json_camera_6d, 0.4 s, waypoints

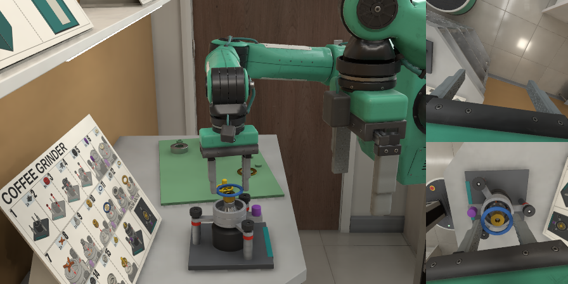R 34 89 1021, 3 94 34, -99 8 -13, 55. L 178 49 608, 3 94 34, 13 33 -93, 110. Camera 1457, -3 -94 -34
{"right": {"position": [0.034, 0.089, 1.021], "rotation": [0.147, 0.330, -0.933, -0.989, 0.076, -0.129], "gripper": 0.055}, "left": {"position": [0.178, 0.049, 0.608], "rotation": [0.991, -0.068, 0.117, 0.133, 0.329, -0.935], "gripper": 0.110}}

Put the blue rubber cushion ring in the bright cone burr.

{"right": {"position": [0.034, 0.097, 1.024], "rotation": [0.147, 0.329, -0.933, -0.989, 0.077, -0.129], "gripper": 0.052}, "left": {"position": [0.178, 0.049, 0.608], "rotation": [0.990, -0.070, 0.122, 0.138, 0.329, -0.934], "gripper": 0.110}}
